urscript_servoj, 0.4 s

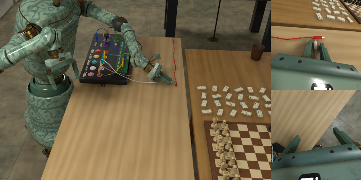R joints 137 82 -90 115 -136 127 -172, 489 -444 993, 32 -13 -94, -38 -92 -1, 110. L joints 100 -1 -110 48 45 -59 -71, 818 44 775, 87 9 -49, 11 -99 0, 25. Torso joints 155. Base. Camera 1235 -1400 1840, -31 73 -60, 92 40 1
servoj([2.3902, 1.4364, -1.5743, 2.0011, -2.3811, 2.2250, -3.0074]) # right
rq_move(0) # right
servoj([1.7389, -0.0124, -1.9165, 0.8383, 0.7790, -1.0268, -1.2453]) # left
rq_move(196) # left
set_torso([0.155])
set_base([0.000, 0.000, 0.0000])

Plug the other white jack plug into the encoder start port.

servoj([1.7382, -0.0113, -1.9172, 0.8397, 0.7784, -1.0269, -1.2443]) # left
rq_move(254) # left
set_base([0.000, 0.000, -0.0001])
